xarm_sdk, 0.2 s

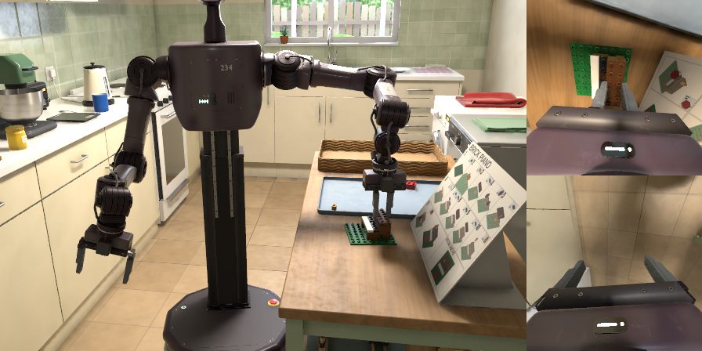R 527 -303 -16, -1 -27 -96, 8 96 -27, 110. L 414 460 73, 0 1 -100, 8 100 1, 24. Base. Camera 1653 50 623, -94 6 -33, 7 100 -2
right.set_servo_cartesian([527.2, -303.2, -16.1, -164.6, 0.5, 175.6])
right.set_gripper_position(850)
left.set_servo_cartesian([413.6, 459.8, 72.8, 179.7, -0.1, 175.5])
left.set_gripper_position(189)
base.move(0.0, 0.0, 0.0)

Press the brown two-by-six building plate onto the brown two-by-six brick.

right.set_servo_cartesian([528.0, -302.9, -16.3, -164.6, 0.4, 175.6])
left.set_servo_cartesian([413.3, 459.1, 57.6, 179.9, -0.2, 175.5])
left.set_gripper_position(0)
